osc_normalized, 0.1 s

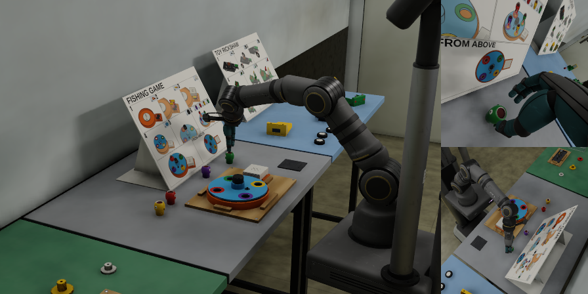R 596 -94 59, 0 0 -100, 49 -87 0, 42, tips 12 12 105, 20 67 105, 5 66 105. Base. Camera -413 1419 761, 53 -77 -36, -82 -57 0

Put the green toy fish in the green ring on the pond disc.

[0.000, 0.001, -0.035, -0.001, 0.001, 0.007, -0.04, 0.000, 0.000, 0.000, 0.000, 0.000, 0.000, 0.000, 0.000, 0.000, 0.000, 0.000, 0.000]
